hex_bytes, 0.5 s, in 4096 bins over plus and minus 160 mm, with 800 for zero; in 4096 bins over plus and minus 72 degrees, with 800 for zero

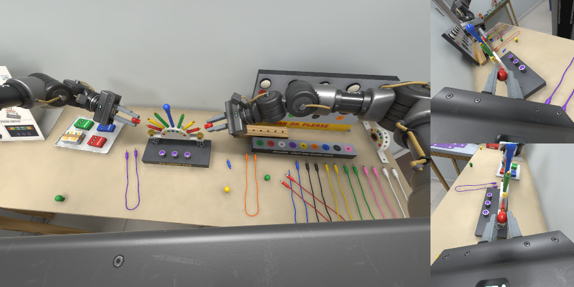R -16 470 374, -86 50 7, -10 -30 95, 21. L -290 471 399, 90 34 -27, -43 66 -61, 21. Base. Camera 642, 0 84 54, 100 0 0

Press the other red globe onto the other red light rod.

7D780F90B7E58457FCFFF7B982C8D4840835817FFF800800800
